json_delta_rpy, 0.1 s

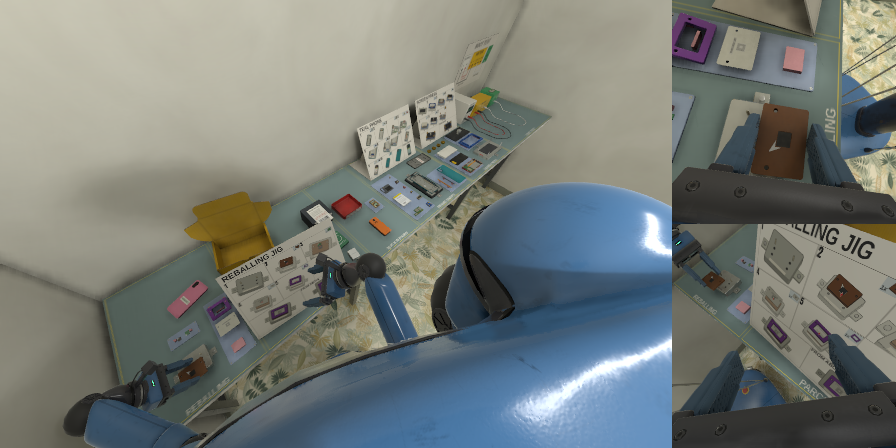R 357 -89 1067, 39 62 -68, 85 -53 0, 94. L 355 347 886, 13 -63 -77, -98 -20 0, 53. Base. Camera 95 -35 1732, 53 -28 -80, -47 -88 0

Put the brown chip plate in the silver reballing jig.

{"left": {"position": {"x": 2.7, "y": 0.9, "z": -0.2}, "grip": 0.51}}
